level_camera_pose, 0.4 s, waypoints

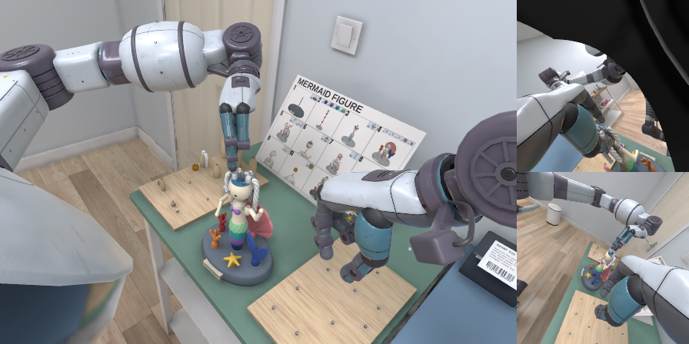R 134 338 268, 1 100 -1, -52 2 86, 8, tips 21 38 153, 23 78 155, 9 54 92. L -22 356 509, 3 90 -44, -7 44 89, 17, tips 21 -32 153, 23 -84 155, 9 -55 89. Camera 609, 5 60 80, 100 -8 0
R533584317501600499448502586008t500500500i500500500m500500500 L495589377503590456493544589017t500500500i500500500m500500500

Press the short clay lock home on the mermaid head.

R533584317501600498448502586008 L495591378510583445487556582018m500500504
